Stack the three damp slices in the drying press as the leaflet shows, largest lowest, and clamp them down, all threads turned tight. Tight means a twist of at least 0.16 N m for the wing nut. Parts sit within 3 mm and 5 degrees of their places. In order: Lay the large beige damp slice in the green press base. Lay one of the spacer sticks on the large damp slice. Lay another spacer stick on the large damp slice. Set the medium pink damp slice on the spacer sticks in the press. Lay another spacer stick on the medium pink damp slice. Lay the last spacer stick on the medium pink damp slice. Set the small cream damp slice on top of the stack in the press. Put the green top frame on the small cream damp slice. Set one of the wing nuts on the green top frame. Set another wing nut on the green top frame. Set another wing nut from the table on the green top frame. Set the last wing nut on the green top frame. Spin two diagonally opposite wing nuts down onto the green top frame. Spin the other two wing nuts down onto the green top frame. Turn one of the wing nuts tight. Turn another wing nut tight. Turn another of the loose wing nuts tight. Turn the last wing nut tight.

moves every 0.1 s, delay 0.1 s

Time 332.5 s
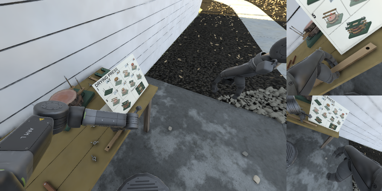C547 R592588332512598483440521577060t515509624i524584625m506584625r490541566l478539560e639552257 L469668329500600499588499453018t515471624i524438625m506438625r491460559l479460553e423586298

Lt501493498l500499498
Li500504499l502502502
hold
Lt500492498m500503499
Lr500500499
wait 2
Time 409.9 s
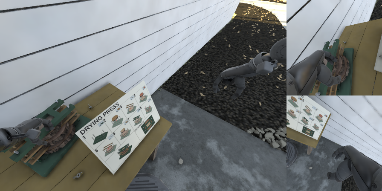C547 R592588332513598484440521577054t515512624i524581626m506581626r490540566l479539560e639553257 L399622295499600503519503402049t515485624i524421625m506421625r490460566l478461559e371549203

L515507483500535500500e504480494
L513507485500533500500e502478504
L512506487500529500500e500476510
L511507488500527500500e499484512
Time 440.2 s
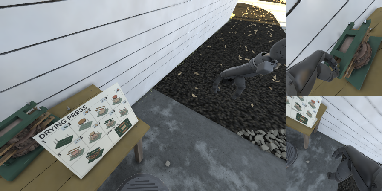C547 R592588332513598484440521577054t515512624i524581626m506581626r490540566l479539560e640553257 L335621275500600500560500420009t515467625i524443625m507444626r490458556l478458551e390599195

hold
L502503500
L502505500
L502506500
L502505500500503499500
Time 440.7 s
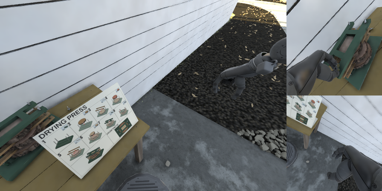C547 R592588332513598484440521577054t515512624i524581626m506581626r490540566l479539560e640553257 L335622275500600500560500420009t515467625i524443625m507444626r490458556l478458551e390600195

L502503500500514499500
L502501500500528500500
L502501500499541500500
L502501500499548500500
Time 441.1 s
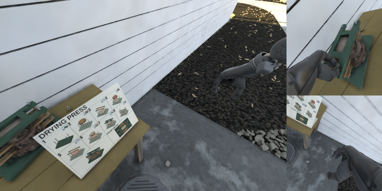C547 R592588332513598484440521577054t515512624i524581626m506581626r490540566l479539560e640553257 L335623276500600500539500408009t515467625i524442625m507444625r490458556l478458551e389599195

L502501500499551500500
L502501500500553499500
L502501499500553499500
L502501499500553500500
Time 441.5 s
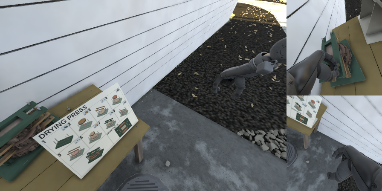C547 R592588332513598484440521577054t515512624i524581626m506581626r490540566l479539560e639553257 L335623276500600500471500404009t516467625i524442625m507445625r490458556l478458551e381591202

L502502500499552500500
L502501500499549500500
L500501499499533500500
L500501498500514500500t500484495i499505498
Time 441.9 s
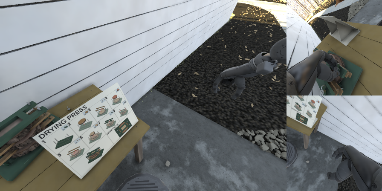C547 R592588332513598484440521577054t515512624i524581626m506581626r490540566l479539560e639553257 L336623276500600500417500444009t516468625i524443625m507445625r490458556l478458551e372578216

hold
hold
L500500498t499487496i499505498m499507496
Lt500495499i500502500m499503499
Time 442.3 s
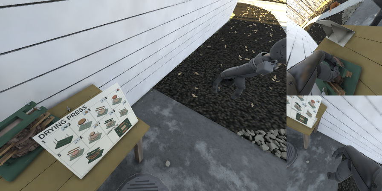C547 R592588332513598484440521577054t515512624i524581626m506581626r490540566l479539560e639553257 L336623276500600501414500449009t516467625i524442625m507445625r490458556l478458551e371576219

L501499499499500500500t500501500i500499500m500499500
L501498499t500502500
L501498499t500502500i500499500m501498500
L500496499t500502500i500498500m500498500
L501491499t500505500i500495500m500494500r500500501l500500501
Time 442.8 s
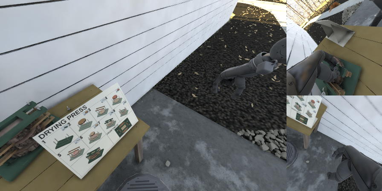C547 R592588332513598484440521577054t515512624i524581626m506581626r490540566l479539560e640553257 L336623276500600500414500449013t516470625i524440626m507442626r490458556l478458551e371576219

L501484500t499509499i500488499m500486499r500500503l500501504
L501478500t499507500m499484499r500501503l500501503
L501475500t499504499i499494500m499491499r500502507l501502505
L501483501m500499501l500501503
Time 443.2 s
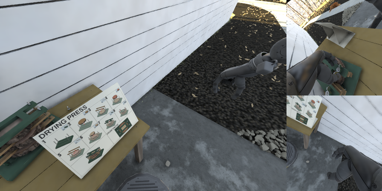C547 R592588332513598484440521577054t515512624i524581626m506581626r490540566l479539560e640553257 L336616276500600500414500449034t516477625i524429625m506428625r490458559l478459554e371574219

L501492501m500502501r500500504l500500503
Lm500502500r500500502l500500502
Lr500500502
hold
L501495500l501500501
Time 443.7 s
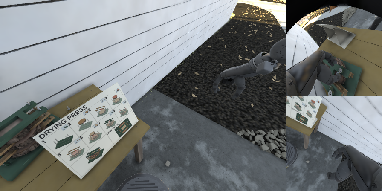C547 R592588332513598484440521577054t515512624i524581626m506581626r490540566l479539560e640553257 L336613276500600500414500449034t515478624i523429625m506429625r490460565l478460558e371573219

L501489500
L501482501
L501477501l500501501
L501476501
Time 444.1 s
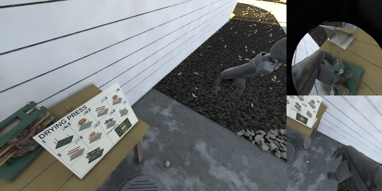C547 R592588332513598484440521577054t515512624i524581626m506581626r490540566l479539560e640553257 L336609276500600500414500449034t515478624i523429625m506429625r490460566l479460559e370572219

L501479500
L501485500
L501492500
hold
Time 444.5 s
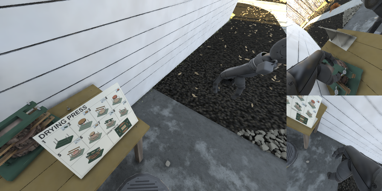C547 R592588332513598484440521577054t515512624i524581626m506581626r490540566l479539560e639553257 L336602275500600500414500449034t515478624i523429625m506429625r490460566l479461560e370570220

hold
L500499501 B499499501
B493494511
B484484528
L504497497 B474473545
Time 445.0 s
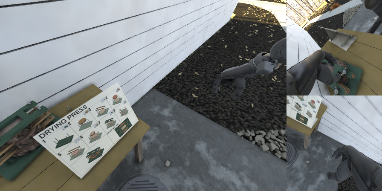C547 R593588332513598483440521577054t515512624i524581626m506581626r490540566l479539560e640553256 L336602275500600500414500449034t515478624i523429625m506429625r490460566l479461560e370569219

B468466555
B467467555
B473473546
B483483528
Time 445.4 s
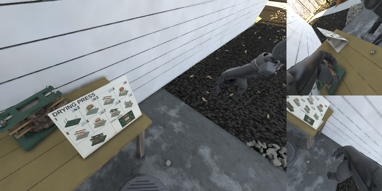C547 R593588332513598484440520577054t515512624i524581626m506581626r490540566l479539560e640553257 L336601275500600500414500449034t515478624i523429625m506429625r490460566l479461560e370571220

hold
hold
hold
hold
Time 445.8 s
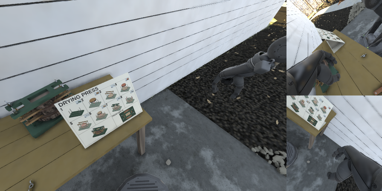C547 R591588333513598483440521577054t515512624i524581626m506581626r490540566l479539560e638553260 L335601277500600500414500449034t515478624i523429625m506429625r490460566l479461560e368569221

hold
hold
hold
hold
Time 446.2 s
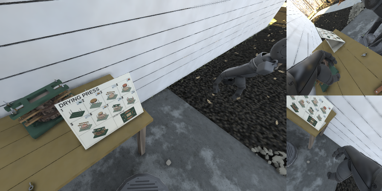C547 R593588332513598484440521577054t515512624i524581626m506581626r490540566l479539560e640553257 L336601276500600500414500449034t515478624i523429625m506429625r490460566l479461560e370570220

hold
hold
hold
L505504498t500505500i500495500m500494500
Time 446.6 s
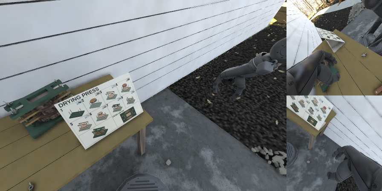C547 R592588332513598484440521577054t515512624i524581626m506581626r490540566l479539560e640553257 L336602275500600500414500449034t515478624i523429625m506429625r490460566l479461560e370570220

L510510495t500508500i500492500m500492500e502507488
L517520491e505513478
L522528489e509516470
L528537485e513523466
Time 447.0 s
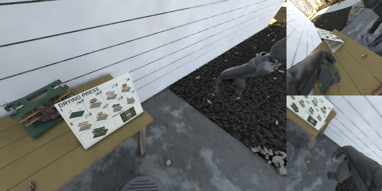C547 R592588332513598484440521577054t515512624i524581626m506581626r490540566l479539560e639553257 L339606274500600500414500449047t515484624i523422625m506422625r490460566l479461560e371573216

L532543483e517527465
L535546481e521530466
L535546482500501500500
L534545482
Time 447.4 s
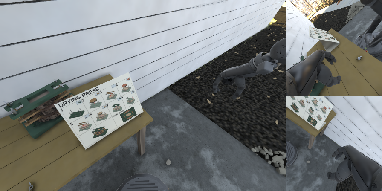C547 R592588332513598484440521577054t515512624i524581626m506581626r490540566l479539560e639553257 L351623267500600500414500449049t515486624i523421625m506421625r490460566l479461560e377583202

L534546482
L534546483
L533545484
L529542485
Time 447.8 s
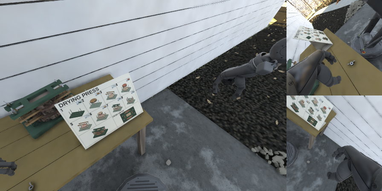C547 R592588332513598484440521577054t515512624i524581626m506581626r490540566l479539560e639553258 L364641260500600500414499449049t515486624i523421625m506421625r490460566l479461560e388593192

L523536488
L516527492e516514493
L510518496
L504508499
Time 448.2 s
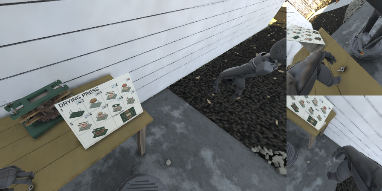C547 R592588332513598484440521577054t515512624i524581626m506581626r490540566l479539560e639553258 L374656255500600500414500449049t515486624i523421625m506421625r490460566l479461560e396600186

L501502500
L500500501
hold
hold
L500507502500503500500t500495500i500505500m500505500
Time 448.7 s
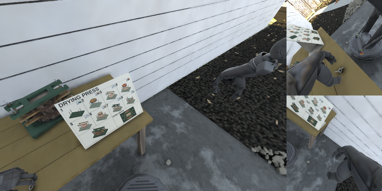C547 R592588332513598484440521577054t515512624i524581626m506581626r490540566l479539560e639553258 L375658255500600500414500449049t515486624i523421625m506421625r490460566l479461560e398601186

L501514502500505500500
L501518502500506500500t500495500i500505500
L501516502500506500500t500496500i500505500m500504500
L500514501500505500500t500497500i500505500m500504500
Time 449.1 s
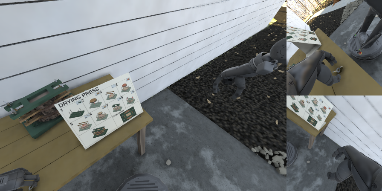C547 R592588332513598484440521577054t515512624i524581626m506581626r490540566l479539560e639553258 L375664255500600500411500455039t515481624i523426625m506426625r490460566l479461560e397602188

L500511501500504500500t500497500i500504500m500504500
L500507501t500497500i500505500m500504500
L501504501500501500500t500497500i500504500m500504500
Lt500497500i500505500m500504500
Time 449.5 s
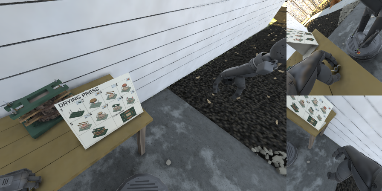C547 R592588332513598484440521577054t515512624i524581626m506581626r490540566l479539560e639553258 L375668255500600500409500459030t515477624i523432625m506431625r490460566l479461560e396603190

Lt500497500i500505500m500504500
L500500501t500496500i500505500m500504500
Li500505500m500504500
Lt499496500i500505500m500504500
